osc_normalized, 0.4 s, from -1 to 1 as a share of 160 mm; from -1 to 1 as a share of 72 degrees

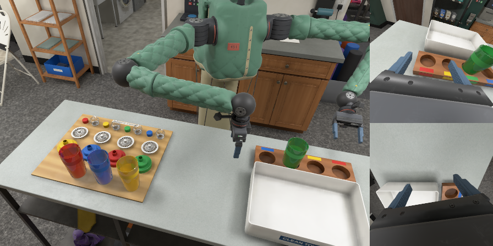R 759 -215 200, 0 0 -100, -98 22 0, 105. L 766 318 152, 85 -40 -34, -42 -91 0, 92. Base. Camera 1441 -554 987, -73 14 -67, 18 98 1

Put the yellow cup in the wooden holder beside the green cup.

[-0.014, -0.582, 0.003, 0.000, 0.000, 0.000, -0.91, 0.000, 0.003, -0.001, 0.000, 0.000, 0.000, -0.67, 0.000, 0.000, 0.000]
